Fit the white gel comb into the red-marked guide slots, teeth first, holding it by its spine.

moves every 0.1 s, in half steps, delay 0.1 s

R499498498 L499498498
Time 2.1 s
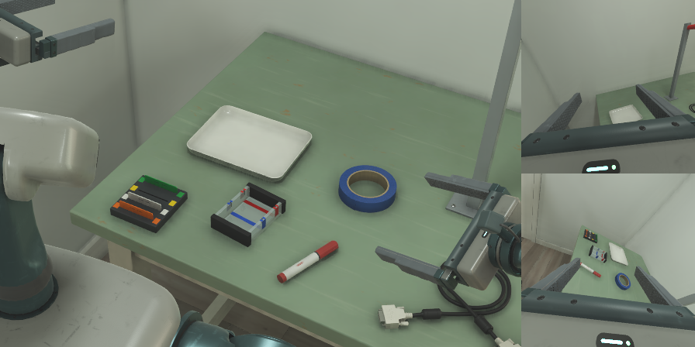C540 R557722485440538571557458571128e591743367 L432675551563519575577500436128e319708494

R489500504
R474504515498500500500
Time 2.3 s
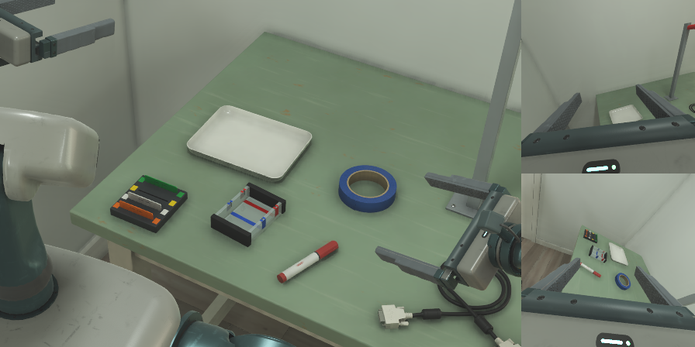C540 R557722485440538571557458571128e591743367 L432675551563519575577500436128e319708494

R448510531496500499500
R424516546492498498500
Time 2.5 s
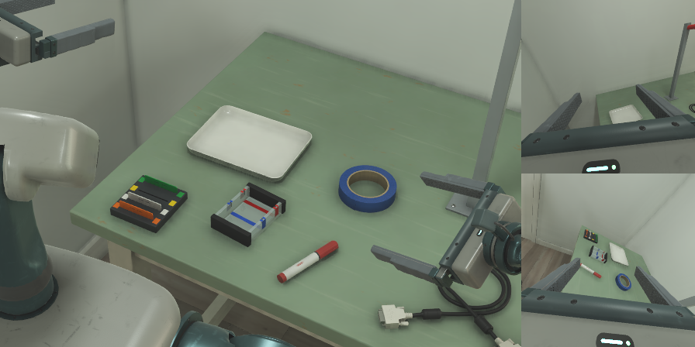C540 R555722487440538570557458571128e591743368 L432675551563519575577500436128e319708494

R405522558490498498500
R397524564488498497486
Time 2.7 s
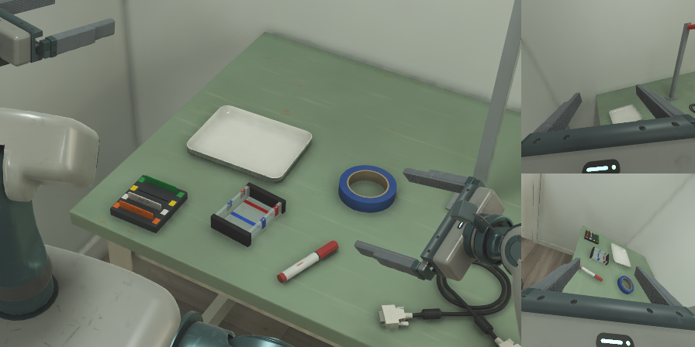C540 R548724491440540569556460572128e591743372 L432675551563519575577500436128e319708494

R393526566486498497500e481520609
R391528565484498498487
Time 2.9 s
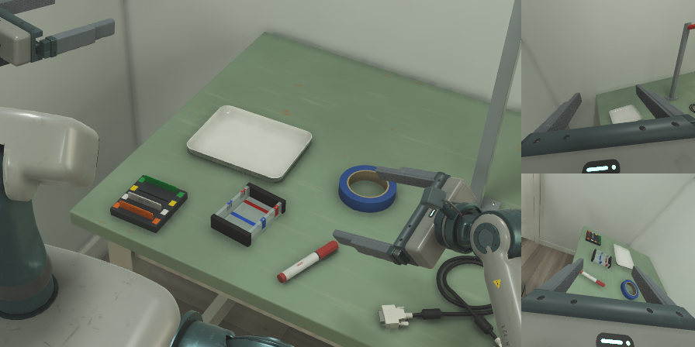C540 R539727497440543567555462574114e591744379 L432675552563519575577500436128e319708494

R391528565484498498500
R391528565482498496487
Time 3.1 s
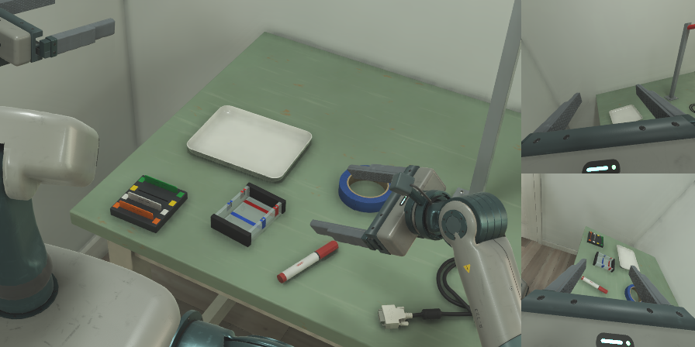C540 R530729503439547564554465576100e589746389 L432675552563519575577500436128e319708494

R391528565482498496500
R391530565482498496486
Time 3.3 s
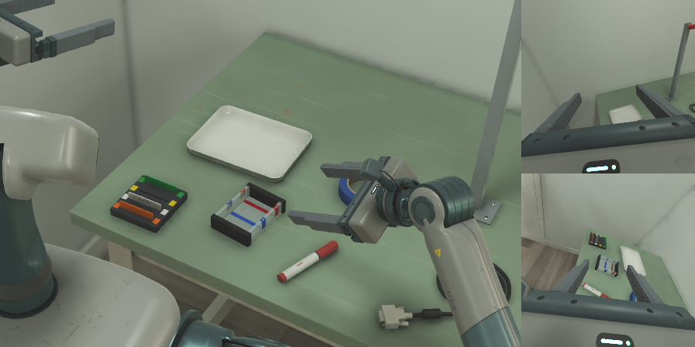C540 R520732509439551561553469579087e586747400 L432675551563519575577500436128e319708494

R393532564482498498500
R393532564480498497487
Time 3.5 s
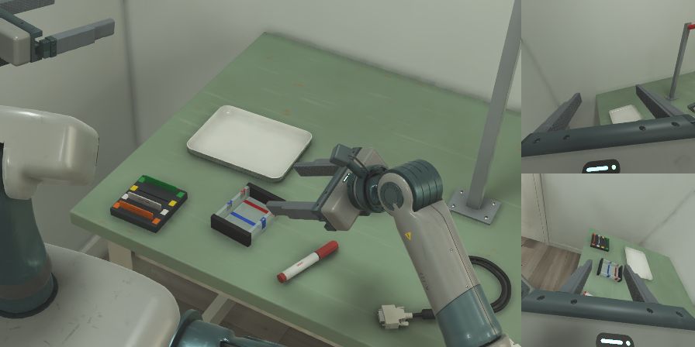C540 R509736516439555557552474581073e579748416 L432675552563519575577500436128e319708494

R393534564481496496500e426504618
R393534564481496496487e421502613
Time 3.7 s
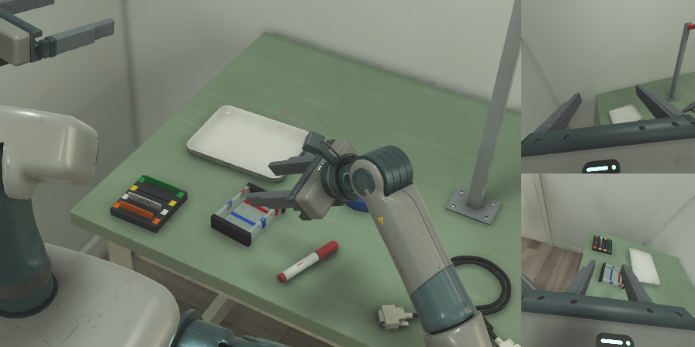C540 R499739522439559553551479583060e573748426 L432675552563519575577500436128e319708494

R395536564481498496500e417500604
R395538562482498496486
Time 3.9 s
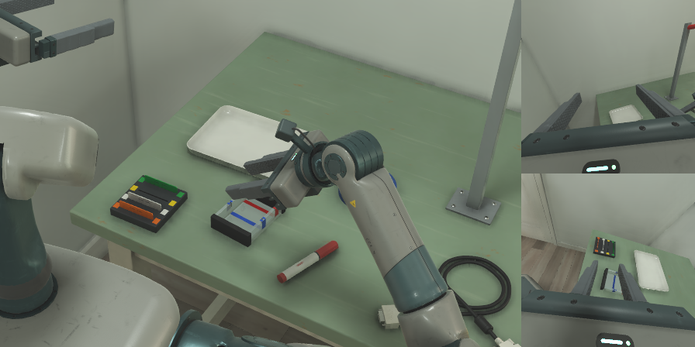C540 R492741526439562550550482585047e570749431 L432675552563519575577500436128e319708494

R396540560482498496500
R398542561482498498487
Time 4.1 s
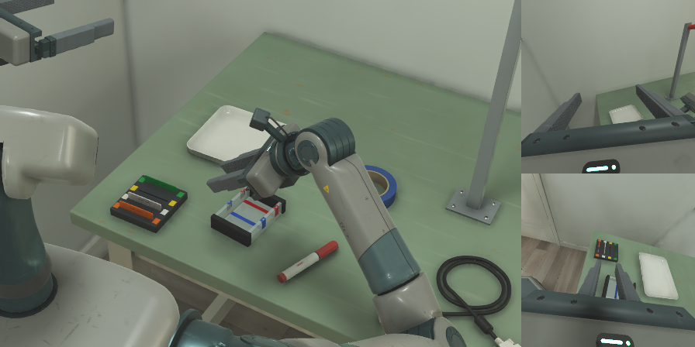C540 R481746533440566544549487586033e559748443 L432675552563519575577500436128e319708494

R400546561484498498500
R402550560484498496500
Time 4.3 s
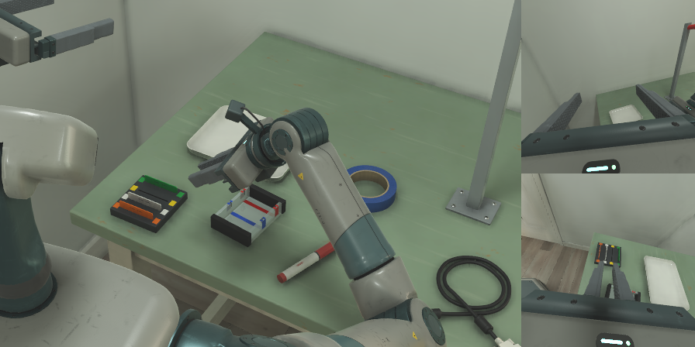C540 R474748537440568541549491587020e555747446 L432675552563519575577500436128e318708494

R405556558486498497500
R409562555488500497500e408498551
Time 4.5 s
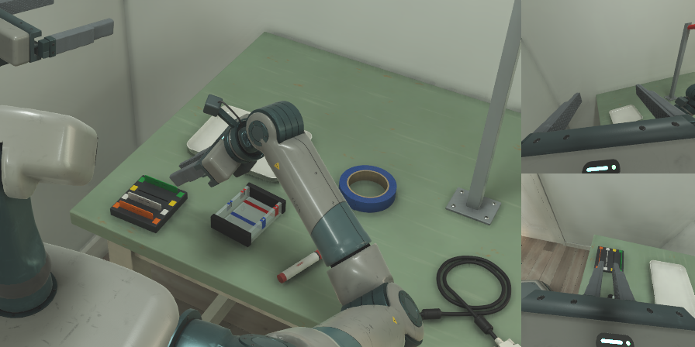C540 R463754544440572536547495588020e544745455 L432675552563519575577500436128e319708494

R422566546490500498500
R439566535494500499500
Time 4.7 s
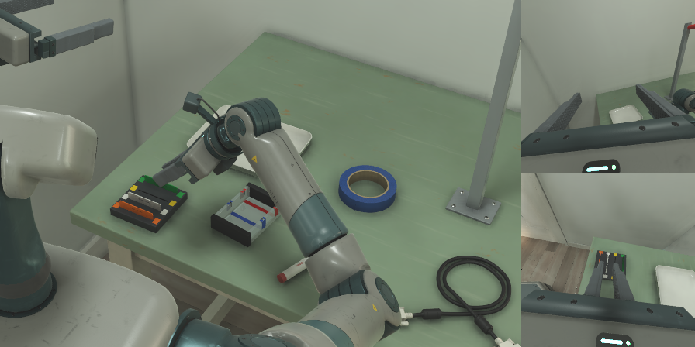C540 R458759547440573534547498588020e540745458 L432675552563519575577500436128e319708494

R458556523496500499500
R476544515
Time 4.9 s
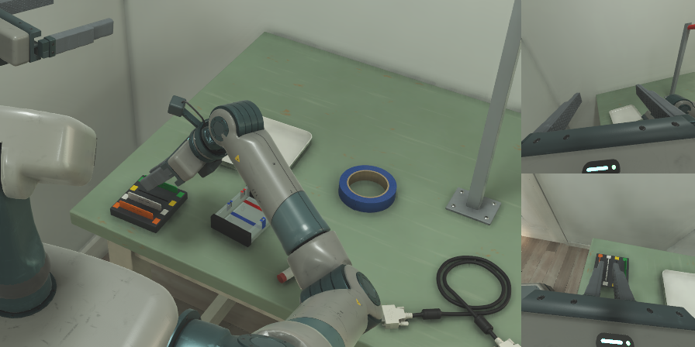C540 R451766551441574532547499588020e532746461 L432675552563519575577500436128e319708494

R488528506
R496514501
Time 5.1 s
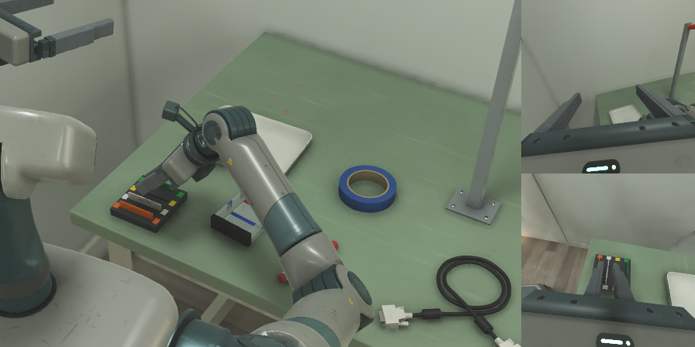C540 R450768552441574531547500588020e531746461 L432675552563519575577500436128e319708494

hold
hold
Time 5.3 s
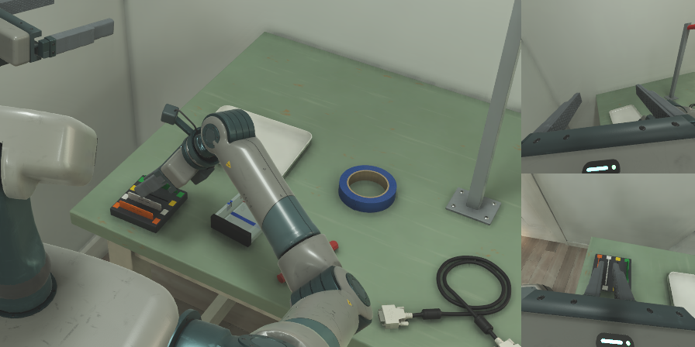C540 R450769552441574532547500588020e530747461 L432675552563519575577500436128e319708494

hold
hold
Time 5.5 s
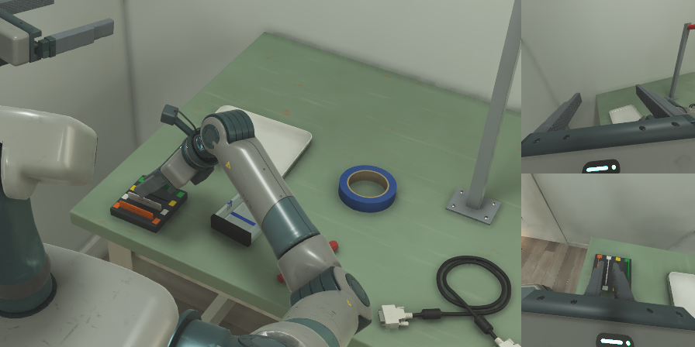C540 R450770552441574532547500588020e530747461 L432675552563519575577500436128e319708494

hold
R503496497
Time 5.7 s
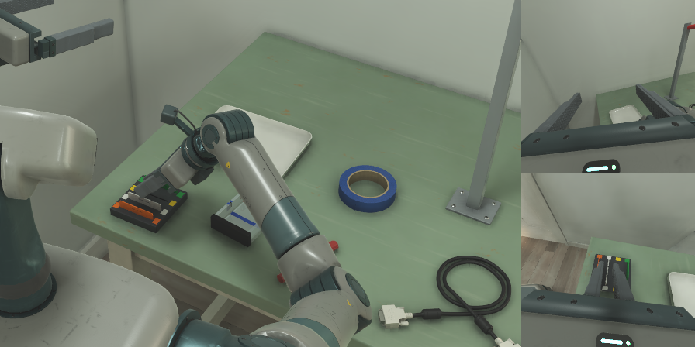C540 R450770552441574532547500588020e530747461 L432675552563519575577500436128e319708494

R503494495
hold
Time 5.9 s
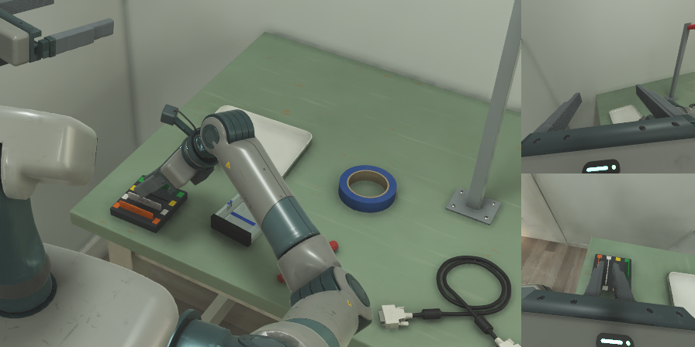C540 R450769552441574532547500588020e530747460 L432675552563519575577500436128e319708494

R503496497
hold
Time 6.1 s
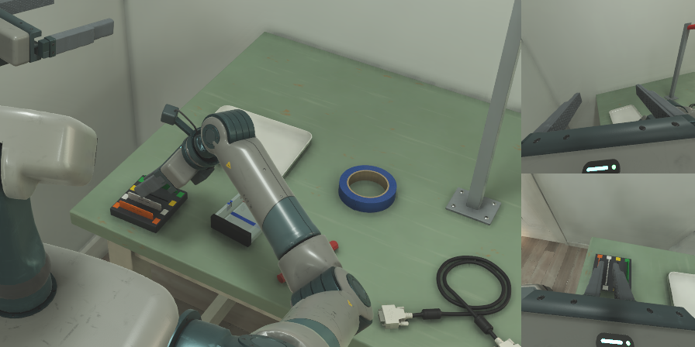C540 R450769552441574532547499588020e530747460 L432675552563519575577500436128e319708494

hold
R500504500
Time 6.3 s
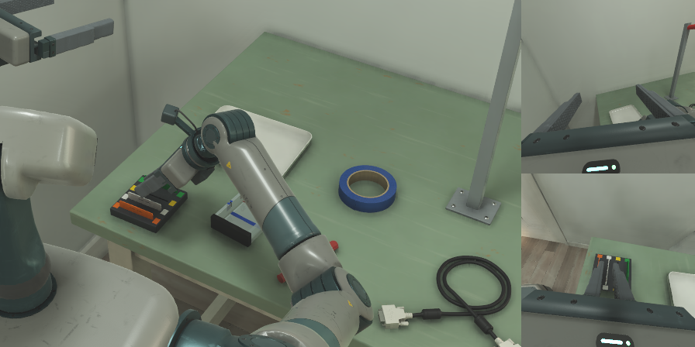C540 R450769552441574532547500588020e530747460 L432675552563519575577500436128e319708494

R497514503
R493526504
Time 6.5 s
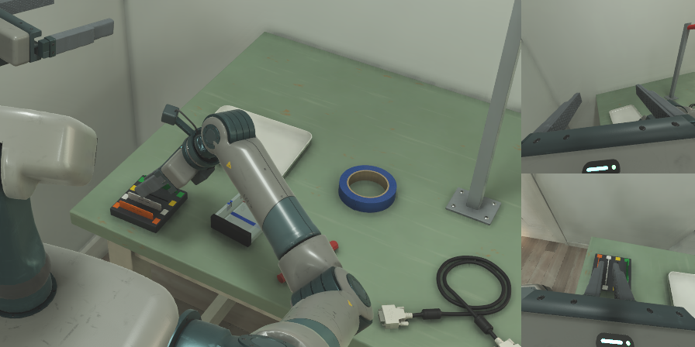C540 R450770552441574532547500588020e530747460 L432675552563519575577500436128e319708494

R491532504500502502500
R491532502
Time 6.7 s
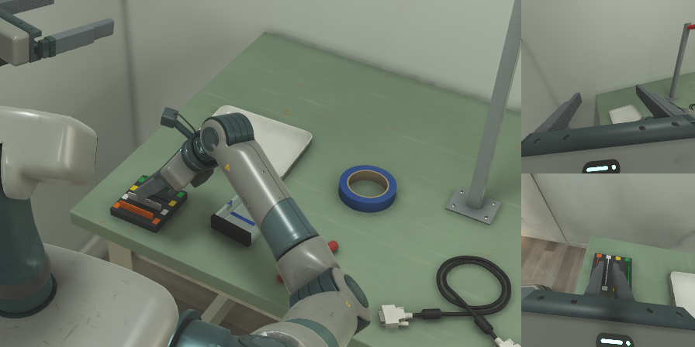C540 R449772553441574532547500588020e529747460 L432675552563519575577500436128e319708494

R496528501
R498520501
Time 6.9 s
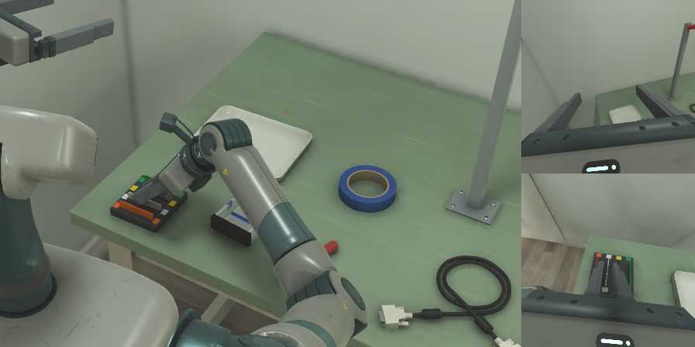C540 R448775553441574532548500588020e528749460 L432675552563519575577500436128e319708494

R498514500
hold
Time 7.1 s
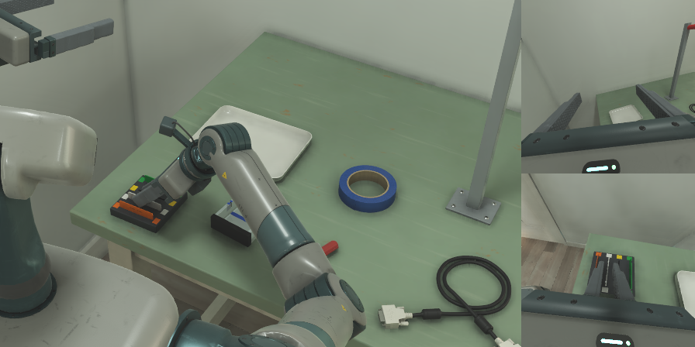C540 R448777553440574532548500588020e528749459 L432675552563519575577500436128e319708494

hold
hold
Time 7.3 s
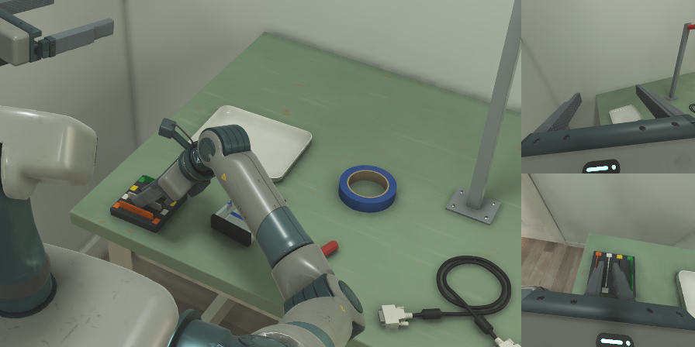C540 R448778553441574532548500588020e527750459 L432675552563519575577500436128e319708494

hold
R500498498500500500479
